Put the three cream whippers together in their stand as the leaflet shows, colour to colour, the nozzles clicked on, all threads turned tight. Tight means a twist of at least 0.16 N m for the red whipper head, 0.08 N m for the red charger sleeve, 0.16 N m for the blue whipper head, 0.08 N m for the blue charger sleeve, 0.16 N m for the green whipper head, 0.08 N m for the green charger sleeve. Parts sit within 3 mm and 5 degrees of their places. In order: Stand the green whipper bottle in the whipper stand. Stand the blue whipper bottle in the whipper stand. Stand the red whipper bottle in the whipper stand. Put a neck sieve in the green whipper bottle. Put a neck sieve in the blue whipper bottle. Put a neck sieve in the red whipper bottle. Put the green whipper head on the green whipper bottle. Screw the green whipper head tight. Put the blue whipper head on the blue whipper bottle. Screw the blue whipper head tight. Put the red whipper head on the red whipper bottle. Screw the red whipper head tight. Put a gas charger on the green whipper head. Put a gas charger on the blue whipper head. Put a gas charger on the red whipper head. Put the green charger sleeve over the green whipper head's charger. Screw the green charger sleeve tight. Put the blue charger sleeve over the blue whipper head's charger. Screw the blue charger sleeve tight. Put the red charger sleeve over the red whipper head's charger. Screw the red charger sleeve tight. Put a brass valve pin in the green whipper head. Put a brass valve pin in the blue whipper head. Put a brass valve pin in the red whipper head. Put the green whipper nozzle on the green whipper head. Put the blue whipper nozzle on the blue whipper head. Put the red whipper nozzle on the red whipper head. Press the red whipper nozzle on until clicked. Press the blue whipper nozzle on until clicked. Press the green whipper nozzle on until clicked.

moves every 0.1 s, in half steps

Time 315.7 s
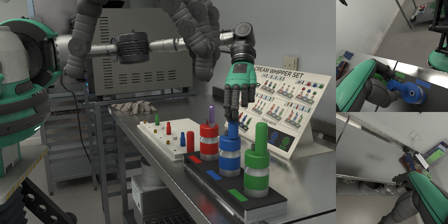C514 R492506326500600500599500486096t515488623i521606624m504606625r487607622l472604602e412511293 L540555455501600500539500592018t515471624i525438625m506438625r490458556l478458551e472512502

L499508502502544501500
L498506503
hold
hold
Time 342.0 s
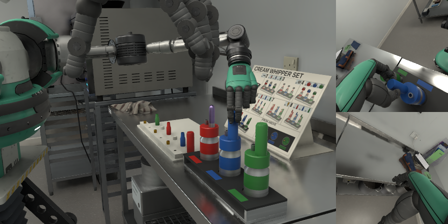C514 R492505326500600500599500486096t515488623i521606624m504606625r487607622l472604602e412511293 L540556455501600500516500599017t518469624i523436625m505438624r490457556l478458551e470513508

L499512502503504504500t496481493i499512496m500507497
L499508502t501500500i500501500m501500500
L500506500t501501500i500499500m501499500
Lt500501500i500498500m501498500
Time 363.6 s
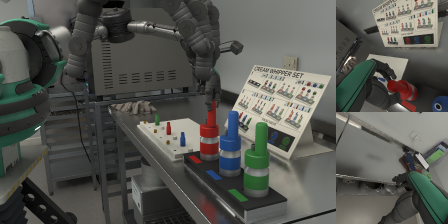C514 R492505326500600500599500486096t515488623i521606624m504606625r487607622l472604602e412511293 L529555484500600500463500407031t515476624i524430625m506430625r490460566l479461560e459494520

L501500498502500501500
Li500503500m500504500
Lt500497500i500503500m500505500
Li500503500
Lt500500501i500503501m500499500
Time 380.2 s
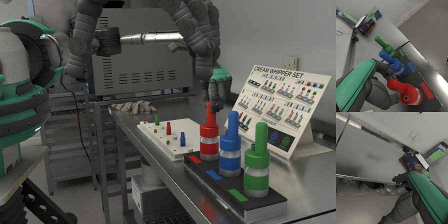C514 R492505326500600500599500486096t515488623i521606624m504606625r487607622l472604602e413511293 L529556485498600501456498590032t515477624i524430625m506430625r490460563l478460556e444506537

L499498497499396497500r500500502
L499496497498400499500r500500502
L499500497498402499500r500500502l500500502
L500500500500400500500
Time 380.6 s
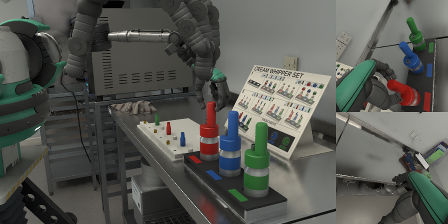C514 R492505326500600500599500486096t515488623i521606624m504606625r487607622l472604602e412511293 L528555484498600500409499541032t515477624i524430625m506430625r490460565l478460558e436502541

L500500500500398500500e520476484
L501498498500394500500l501501501
L501498498502388501500
L503500499502384501500e573468440
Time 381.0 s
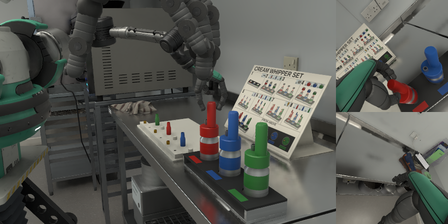C514 R492505326500600500599500486096t515488623i521606624m504606625r487607622l472604602e412511293 L528555484499600498404498471032t515477624i524430625m506430625r490460566l479461560e443498537

L503500499502382501500
L502500501502388501500
L500500500502406501500e563492432
L498500499501432503500
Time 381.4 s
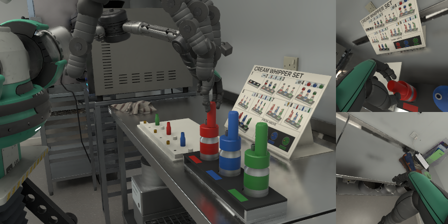C514 R492506326500600500599500486096t515488623i521606624m504606625r487607622l472604602e412511293 L529555484501600499449499414032t515477624i524430625m506430625r490460566l479461560e456494524

L498500499501466503500
L497500501
hold
hold
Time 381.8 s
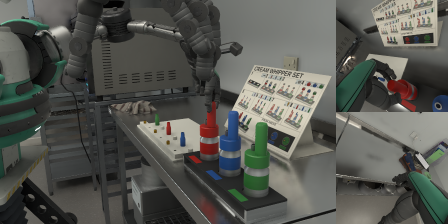C514 R492505326500600500599500486096t515488623i521606624m504606625r487607622l472604602e412511293 L529555484500600499463499407032t515477624i524430625m506430625r490460566l479461560e459494520

L501498498502500501500t500499500i500502500m500502500
Lt500496500i500505500m500505500
hold
Li500505500m500505500
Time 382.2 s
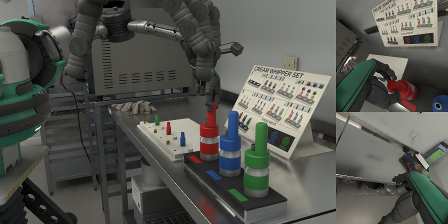C514 R492506326500600500599500486096t515488623i521606624m504606625r487607622l472604602e412511293 L529555484499600500463500407025t515474624i524434625m506434625r490460566l479461560e459494520

Lt500497500i500505500m500505500
L500500500500504500500i500505500m500505500
L500502500500522500500t500496499i499502499m500502499
L500506500500546500500t501486496i499505498m499505497r500500497l500499498
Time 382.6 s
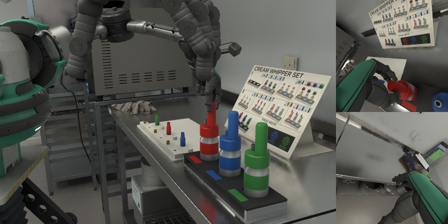C514 R492506326500600500599500486096t515488623i521606624m504606625r487607622l472604602e412511293 L529555484499600500454500411021t516473624i524437625m506437625r490460566l479461560e459494521

L497508501500576500500t502477492i498509496m499509495l501500497e456504551
L497510501500600500500t502476492i498511496m499510495r500500497e434508569
L497508501500614500500i498512496m500511496r500500497l501500497e425520573
L499508502500616500500t501478493r500500497e424526567
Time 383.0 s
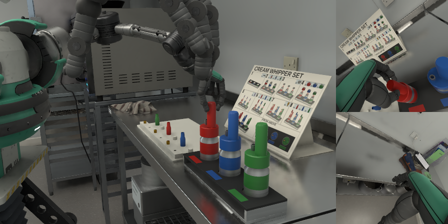C514 R492505326500600500599500486096t515488623i521606624m504606625r487607622l472604602e412511293 L528556484499600500408500460018t516471623i523437625m505437624r490460562l479461556e448495533

L499508502500612500500r500500497l500500498
L499508502497608501500r500500497l500500498
L499508502497604501500
L501508503497598501500t500478493r500499497l500499498
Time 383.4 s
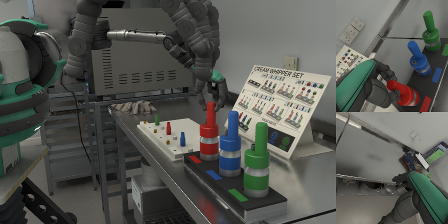C514 R492505326500600500599500486096t515488623i521606624m504606625r487607622l472604602e412511293 L528556484499600500405500532018t516471623i523437625m506437625r490460559l479461554e437501541

L501508503500590500500
L501508503500582500500e512512495
L499508502498564499500t500478492r499499499l500499499
L500508500497536501500
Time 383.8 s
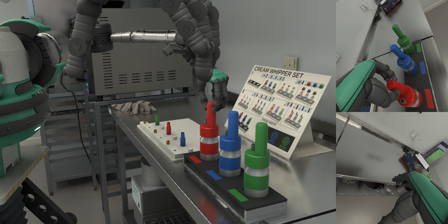C514 R492506326500600500599500486096t515488623i521606624m504606625r487607622l472604602e412511293 L529556484501600500432501573018t516471624i523437625m506437625r490459557l479459552e438503540

hold
Lr500499499l500499499
hold
Lt500476491i498513496m500512495r500498499
L500506500501504503500t502466485i498518493m500517492
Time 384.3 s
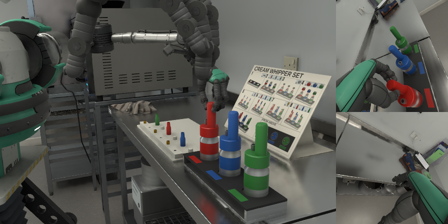C514 R492505326500600500599500486096t515488623i521606624m504606625r487607622l472604602e412511293 L529556484500600499434501575018t516470623i523437625m506437625r490458556l478458551e439504540

L500508500503508504500t502465484i497519493
L500510500501516503500t502464484i497520493m499519492
L499514502501526503500t503463483
L499516502501532503500
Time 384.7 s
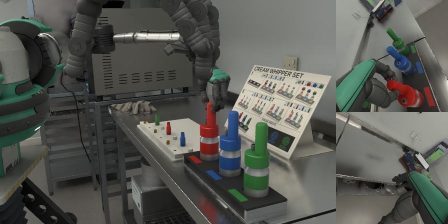C514 R492505326500600500599500486096t515488623i521606624m504606625r487607622l472604602e412511293 L529556484500600500442500581018t514471624i525439625m507437625r490457556l478458551e441505539

L499516502501534503500i496518493m498519491
L501516503501534503500
L501516503501536503500
L501516503501536503500
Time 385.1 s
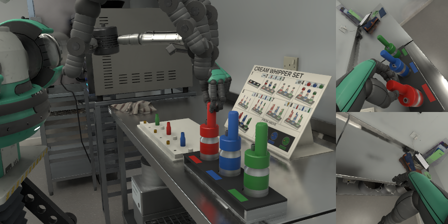C514 R491505326500600500599500486096t515488623i521606624m504606625r487607622l472604602e412511293 L529556484500600501462500593017t514470624i524438625m506437625r490457556l478458551e445506537

L501516503501536503500
L501516503501534503500e527504481
L501516503501534503500e525500480
L502516501501534503500
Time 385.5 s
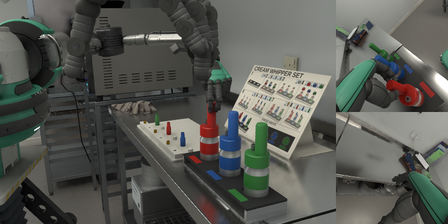C514 R491506326500600500599500486096t515488623i521606624m504606625r487607622l472604602e412511293 L529556484500600500485500599017t514470624i524438625m506437625r490457556l478458551e450506533

L502516501501536503500
L502516501501536503500t506463483
L501516503501536503500
L501516503501534503500
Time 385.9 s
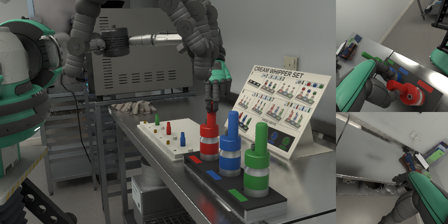C514 R491505326500600500599500486096t515488623i521606624m504606625r487607622l472604602e412511293 L529556484500600500509500600017t516471624i524438625m505438625r490457556l478458551e455507528

L499516502503534504500
L499516502503536502500
L499516502502536501500t501463482i497520492m500516492
L499516502501536503500
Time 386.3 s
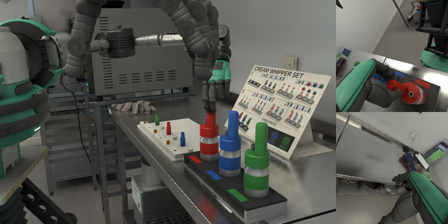C514 R492505326500600500599500486096t515488623i521606624m504606625r487607622l472604602e412511293 L529556484501600501532499595017t519471624i524438625m505439624r490457556l478458551e460508523

L499516502501536503500e529500464
L499516502501528503500t498463483
L500516504502520501500
L498516503501514503500
